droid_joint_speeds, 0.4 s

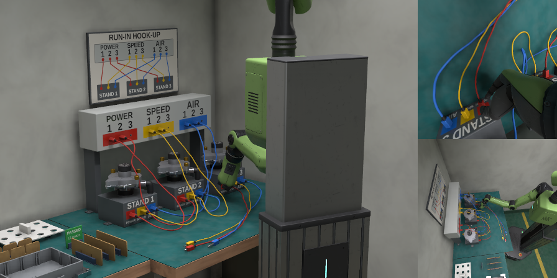R joints 31 -5 71 -74 -144, 668 -144 59, 81 -29 -51, -32 52 -79, 9, tips 16 30 124, 15 65 125, 6 43 69, -10 41 63. Torso joints 714. Base. Camera -1448 896 733, 89 -40 -21, -41 -91 -1

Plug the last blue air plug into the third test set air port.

[-0.35, -0.04, 0.86, -0.32, 0.66, 0.91, -0.001, -0.002, 0.002, 0.000, 0.000, 0.000, 0.001, -0.001, 0.006, 0.000, -0.002, 0.003, 0.000, 0.000, 0.000, 0.000]
